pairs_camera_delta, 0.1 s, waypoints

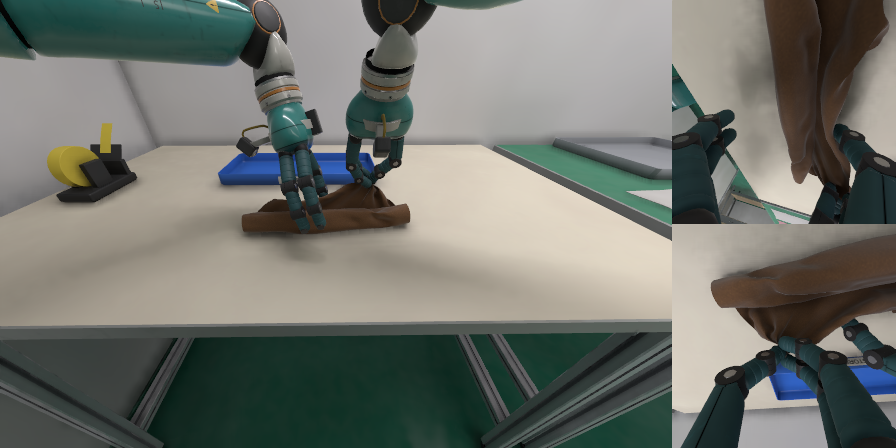R 59 -86 400, 0 55 84, -100 -2 1, 0, tips 0 -7 146, 12 3 147, -12 3 147. L -28 -28 356, 30 90 32, 10 -36 93, 108, tips 0 63 146, 12 -62 147, -12 -62 147. Base. Head 0 34. Camera 224, 0 -83 -56

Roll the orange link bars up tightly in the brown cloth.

R: position x=+0 y=+0 z=+0 rotation rx=-0.4 ry=+0.0 rz=-0.1 grip=+1 thumb thumb_x=+0 thumb_y=+24 thumb_z=-13 index index_x=+0 index_y=-18 index_z=-9 middle middle_x=+0 middle_y=-19 middle_z=-9 | L: position x=+2 y=+6 z=-5 rotation rx=+0.1 ry=+0.1 rz=-0.3 grip=-1 thumb thumb_x=+0 thumb_y=+0 thumb_z=+0 index index_x=+0 index_y=+0 index_z=+0 middle middle_x=+0 middle_y=+0 middle_z=+0 | base forward=+0 left=+0 turn_left=+0.0 | head pan=+0.7 tilt=-0.7
